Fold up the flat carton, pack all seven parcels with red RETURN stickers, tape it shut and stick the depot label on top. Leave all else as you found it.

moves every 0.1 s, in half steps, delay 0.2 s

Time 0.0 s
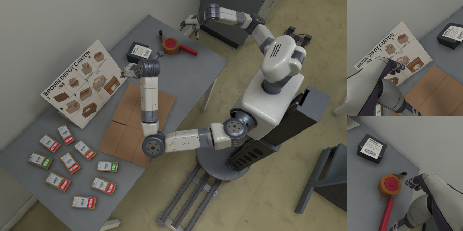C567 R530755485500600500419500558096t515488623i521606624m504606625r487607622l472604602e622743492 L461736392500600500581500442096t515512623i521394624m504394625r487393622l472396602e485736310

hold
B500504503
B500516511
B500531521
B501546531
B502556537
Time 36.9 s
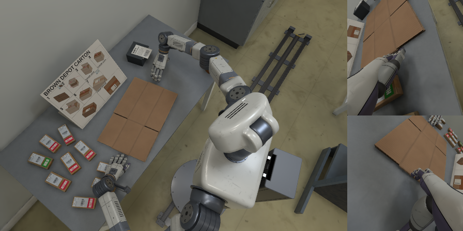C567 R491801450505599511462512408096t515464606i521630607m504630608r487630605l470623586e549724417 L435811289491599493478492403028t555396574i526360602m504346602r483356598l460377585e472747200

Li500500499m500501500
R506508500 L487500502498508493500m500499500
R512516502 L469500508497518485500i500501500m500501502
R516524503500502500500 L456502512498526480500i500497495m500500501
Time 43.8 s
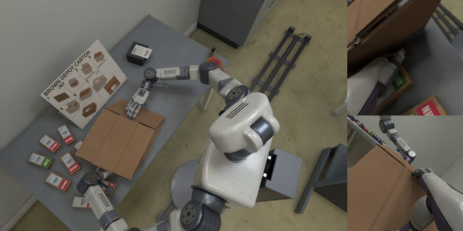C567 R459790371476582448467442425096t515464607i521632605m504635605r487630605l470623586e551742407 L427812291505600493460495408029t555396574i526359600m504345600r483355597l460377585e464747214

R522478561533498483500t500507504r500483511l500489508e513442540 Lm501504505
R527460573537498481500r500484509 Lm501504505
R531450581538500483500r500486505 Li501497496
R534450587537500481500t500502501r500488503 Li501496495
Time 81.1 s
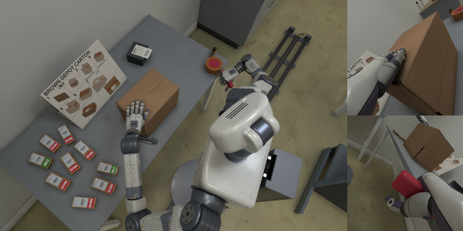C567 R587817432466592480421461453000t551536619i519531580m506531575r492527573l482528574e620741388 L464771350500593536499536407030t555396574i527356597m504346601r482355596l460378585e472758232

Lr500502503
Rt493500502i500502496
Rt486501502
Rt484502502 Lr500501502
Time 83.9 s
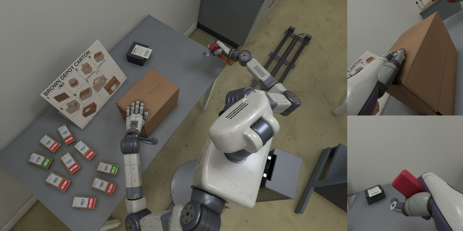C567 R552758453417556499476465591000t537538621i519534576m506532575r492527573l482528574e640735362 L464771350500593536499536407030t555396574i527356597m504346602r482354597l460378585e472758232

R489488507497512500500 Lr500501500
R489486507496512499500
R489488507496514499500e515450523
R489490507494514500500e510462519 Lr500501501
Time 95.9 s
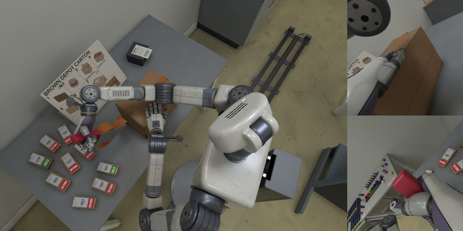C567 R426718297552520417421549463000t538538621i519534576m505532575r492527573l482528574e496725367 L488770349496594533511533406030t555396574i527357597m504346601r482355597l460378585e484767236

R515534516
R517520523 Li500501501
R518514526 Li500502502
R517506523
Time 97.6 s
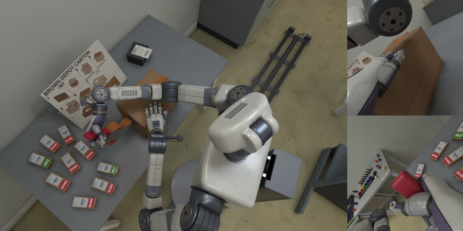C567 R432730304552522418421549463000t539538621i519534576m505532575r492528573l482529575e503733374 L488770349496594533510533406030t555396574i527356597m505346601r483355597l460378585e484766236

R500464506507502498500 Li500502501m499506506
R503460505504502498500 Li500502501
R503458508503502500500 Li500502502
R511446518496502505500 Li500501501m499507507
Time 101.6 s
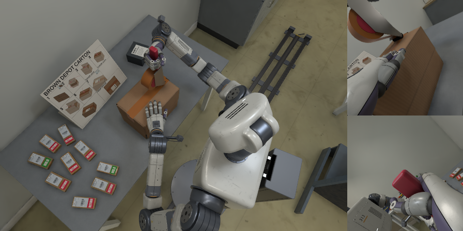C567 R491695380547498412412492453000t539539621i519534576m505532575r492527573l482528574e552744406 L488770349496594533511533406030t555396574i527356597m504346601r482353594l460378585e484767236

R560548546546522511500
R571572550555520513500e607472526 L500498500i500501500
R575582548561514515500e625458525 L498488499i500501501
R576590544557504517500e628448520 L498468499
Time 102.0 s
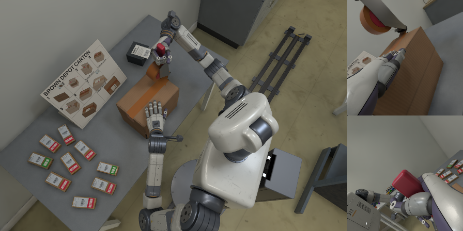C567 R498700387536518409407497463000t538539621i519534576m505532575r492527573l482528574e563740410 L488770349497594533511533406030t555396574i527356597m504346601r482355597l460378585e484767236

R577592539553494519500e621448509 L493452496496502499500m500506506
R575596535543486521500e603458496 L468444488497514500500m500501501
R574600534535482524500e590474484 L437452478499530502500i500499499m501495495
R571602531525482526500e577492474 L405468466500542500500m501493494
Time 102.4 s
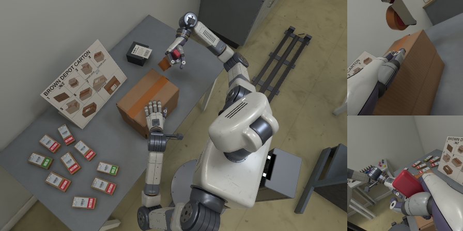C567 R513719397528553420406500467000t538539621i519534576m505532575r492527573l482528574e587732414 L488764349497595531511531406026t555396574i527357597m504353608r482355597l460378585e482765239

R572602530518484528500e570502467 L388480462498550499500m500495495e418426451
R575602532512488532500e565510461 L378484459500552497500m500498498e432430466
R579602536510492535500e563512457 L381484461501554498500m500498498e445440487
R583598539510498535500e559516453 L388484462501552498500m500497497
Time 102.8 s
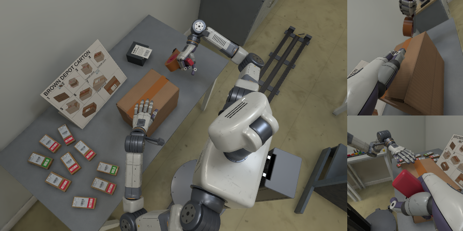C567 R527740404525570433411491456000t538539621i519534576m505532575r492527573l482528574e603729409 L472757343504595530486530406030t556396574i527356596m504346602r482355597l460378585e466753232

R587598540511502533500e557508454 L394486464501550498500
R590594540514506533500e550514451 L418488472501540498500m500499498
R593592539517508533500e548504456 L447494481500526500500
R595588539520510532500e540508456 L477496491499512502500m500498498
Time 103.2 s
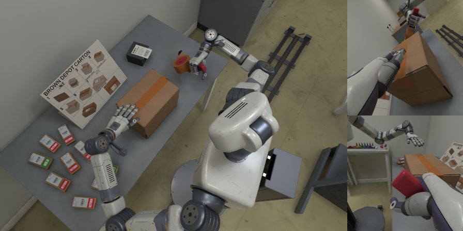C567 R543761411510577436415473454000t539539621i519534576m505532575r492527573l482528574e615732400 L449754336515595527454531417030t556396574i527356596m504346602r482355597l460378585e456741232

R598586539524510531500e531514458 Lm500499498
R597586538528510529500e521526457 L501500498m500498498
R595588536530510526500e513526464 L500502497500500500500m500500499
R589586534535508524500e508522475 L498502499m500501500
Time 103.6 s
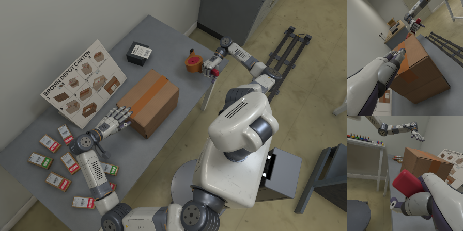C567 R561779419490583445419461457000t539539621i519534576m506532575r492527573l482528574e623734392 L442753333518595525445531423030t556396574i527356596m504346602r482355597l460378585e453738236

R585584533537504521500 Lm500501501
R570580528534502519500
R554574523530500515500
R534564516523498509500
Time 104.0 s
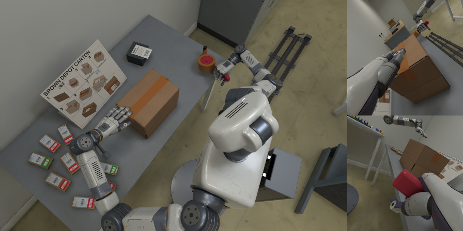C567 R579797427473589463423457453000t539539621i519534576m506532575r492527573l482528574e625739386 L442753333518595525445531423030t556396574i527356596m504347602r482355597l460378585e453738236

R518552510
R505540507509500502500
R500534503
R500528500
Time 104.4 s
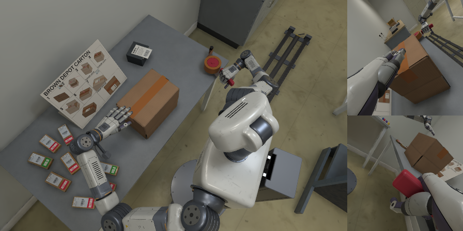C567 R587810431467591475426458448000t539539621i519534576m506532575r492527573l482528574e620742387 L442753333518595525445531423030t556396574i527356596m504347602r482355597l460378585e453738236

R500520500
R500510500
hold
hold
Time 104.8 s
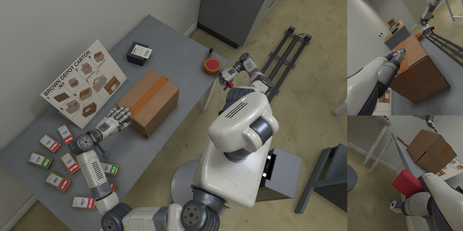C567 R587816431466591476426458448000t539539621i519534576m506532575r492527573l482528574e616744389 L442753333518595525445531423030t556396574i527356596m504347602r482355597l460378585e453738236

R500504500t500501500i500500498m500501497r500500497l502500498
Ri500500499m500500499r500500499l501500499
Rt500499500i500501500m500501500r500501500l499500500
R500502500498498499500t500497501i500501501m500502501r499502501l499501501
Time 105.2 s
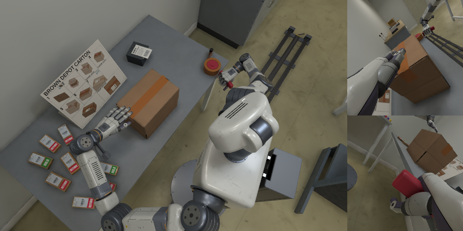C567 R587817431466591477426459447000t539539621i519534576m506532575r492527573l482528574e616744389 L442753333518595525445531423030t556396574i527356596m504347602r482355597l460378585e453738236

hold
Rl500501500
Rt494488503i501509522m500510520r498510520l497511516
Rt484473503i502525540m499532539r496533538l494533531
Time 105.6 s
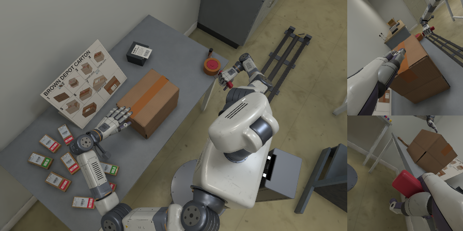C567 R587817431466591476426459447000t539536622i519535578m505533577r491528575l480529576e615744390 L442753333518595525445531423030t556396574i527356596m504347602r482355597l460378585e453738236

Rt482465501i503540541m499542541r497544540l496552529
Rt484479500i502529522m499527523r498530522l498534516
Rt491494499i499519507m500517508r500518507l498519503
Rt495505499i499510502m500509503r500512503l499508500
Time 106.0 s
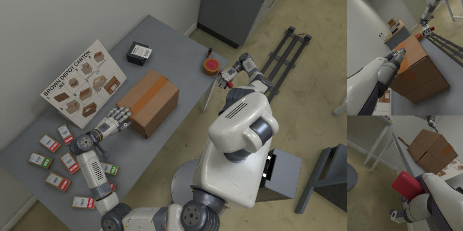C567 R587817431467591476426459447032t525512626i522558617m504560615r488557612l476560607e615744390 L442753333518595525445531423030t556396574i527356596m504347602r482355597l460378585e453738236

Rt498508500i499508502m500509503r500511503l499508500
R501502498t499506500i500505501r500508502
R503496500t499503500m500503501
R507488501i500502500
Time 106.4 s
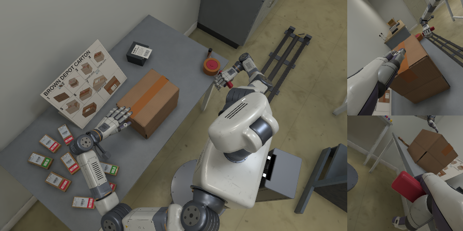C567 R587817431467591476426459447056t516508625i521579625m504579624r488579621l473582610e615744390 L442753333518595525445531423030t556396574i527356596m504347602r482355597l460378585e453738236

R513472506l500501499
R517456511
R518448516
R520446514
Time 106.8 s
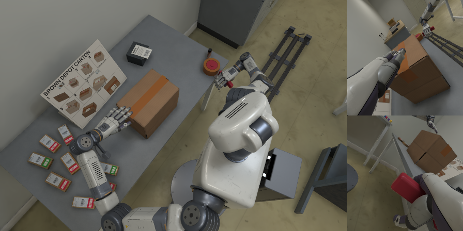C567 R588814432467591476426459447055t515512625i521582625m504582625r488582621l473584610e617743390 L442753333518595525445531423030t556396574i527356596m504347602r482355597l460378585e453738236

R520446514
R518450513e521472503
R515460510e517476501
R509474505e513484500
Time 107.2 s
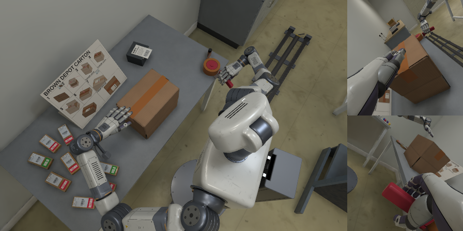C567 R592804435466591476426459447055t515512625i521582625m504582625r488582621l473585609e621739390 L442753333518595525445531423030t556396574i527356596m504347602r482355597l460378585e453738236

R505488504
hold
hold
hold
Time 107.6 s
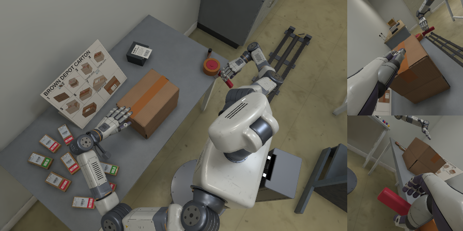C567 R594798436466591476426459447055t515512625i521582625m504582625r488582621l473585609e624735390 L442753333518595525445531423030t556396574i527356596m504347602r482355597l460378585e453738236

hold
hold
hold
R501500498
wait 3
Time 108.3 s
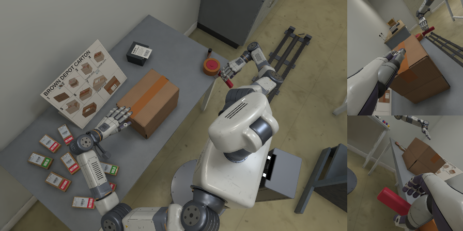C567 R594798436466591476426459447055t515512625i521582625m504582625r488582621l473585609e624735390 L442753333518595525445531423030t556396574i527356596m504347602r482355597l460378585e453738236

Li500501501
Lt511507504i499505506m500502502r500501501
Lt523532520i498512512m500513511r501506506l501501502
Lt514562538i496527521m500529519r502514513l503503505
Lt479585545i496527519m500534518r504527519l507510511
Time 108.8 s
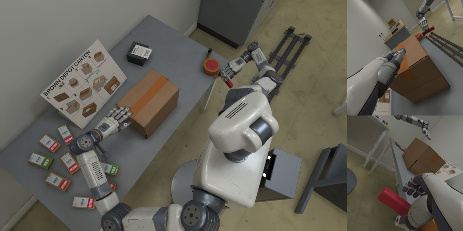C567 R594798436466591476426459447055t515512625i521582625m504582625r488582621l473585609e624735390 L442753333518595525445531423030t558398575i526358598m504347602r482355597l460378585e453738236

Lt441586530i497519512m500528511r504527517l510516515
Lt450556512i498514507m500519505r503522511l507511510
Lt467529499m500511502r501512505l504506505
Lt487511497l502504503
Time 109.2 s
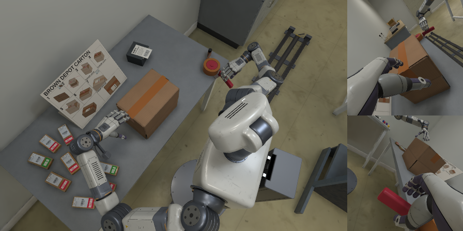C567 R594798436466591476426459447055t515512625i521582625m504582625r488582621l473585609e624735390 L442753333518595525445531423083t550483624i522386620m504383623r486381617l467387596e453738236

hold
Lr500501500
R499498502500502500500t500494500i500506500m500506500r500506500l500505500 L500500500501500498500t499496501i500505501m500505500r500506500l501504502
R490480505501506498500t500482500i500518500m500518500r500515500l500512497 L500504500504496493500
